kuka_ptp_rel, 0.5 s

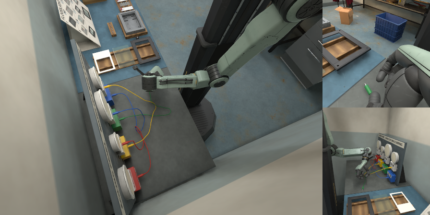R joints 95 6 91 -42 -109 144, -119 -391 82, -37 -28 -88, -51 86 -5, 13, tips 22 34 129, 23 79 131, 8 52 89, -13 48 79. Torso joints 744. Base. Camera 430 -509 946, -35 15 -92, 24 97 7

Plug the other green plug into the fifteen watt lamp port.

PTP_REL {A1 1.34, A2 2.66, A3 -12.88, A4 2.52, A5 1.80, A6 11.15}
GRIP(12.8)
